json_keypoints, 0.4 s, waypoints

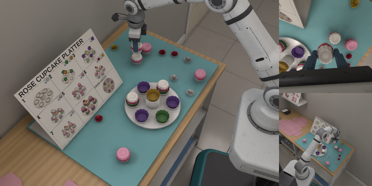R 659 -166 172, 0 -1 -100, 21 -98 1, 45. Camera 325 736 1096, 20 -56 -80, -95 -32 -1
{"arm": {"points": [659.5, -164.0, 292.1, 652.6, -133.7, 171.7, 666.1, -197.5, 172.5]}}

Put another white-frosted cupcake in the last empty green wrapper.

{"arm": {"points": [601.2, -84.9, 318.2, 594.1, -54.1, 198.1, 607.4, -116.9, 198.3]}}
